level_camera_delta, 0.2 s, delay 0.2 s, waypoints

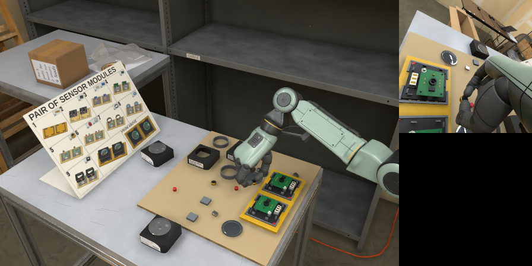R 130 771 826, -1 100 1, -86 0 -50, 2, tips 22 40 129, 24 69 131, 8 54 76, -13 52 67. Base. Camera 829, -2 58 82, 100 3 0

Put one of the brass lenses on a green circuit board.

R560500520499468499498t501510495i502489494m500500500r500499502 B501500500
